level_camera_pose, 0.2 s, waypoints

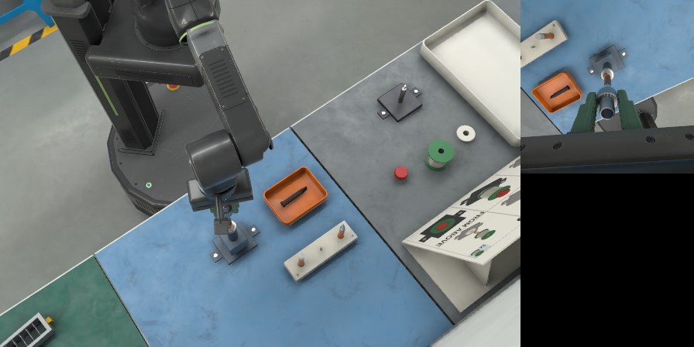R -118 1083 406, 0 100 0, -98 0 -20, 26. Camera 1312, -4 91 40, 100 5 0
R470771351500600500402500480026

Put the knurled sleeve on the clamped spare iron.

R470772352500600500402500480013
